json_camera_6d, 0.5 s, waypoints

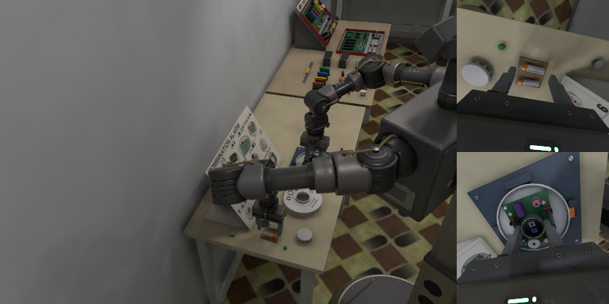R 363 29 1743, 9 76 65, 88 25 -40, 44. L 150 280 1483, 9 76 65, -90 -21 37, 68. Base. Camera 1227, -9 -76 -65
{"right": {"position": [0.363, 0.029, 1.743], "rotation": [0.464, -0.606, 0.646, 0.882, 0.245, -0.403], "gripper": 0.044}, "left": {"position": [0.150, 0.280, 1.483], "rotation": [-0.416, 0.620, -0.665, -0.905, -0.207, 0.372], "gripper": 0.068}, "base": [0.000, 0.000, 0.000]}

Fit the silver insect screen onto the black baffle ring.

{"right": {"position": [0.364, 0.029, 1.743], "rotation": [0.464, -0.605, 0.647, 0.882, 0.244, -0.404], "gripper": 0.036}, "left": {"position": [0.152, 0.292, 1.491], "rotation": [-0.416, 0.622, -0.663, -0.905, -0.212, 0.369], "gripper": 0.068}, "base": [0.000, 0.000, 0.000]}
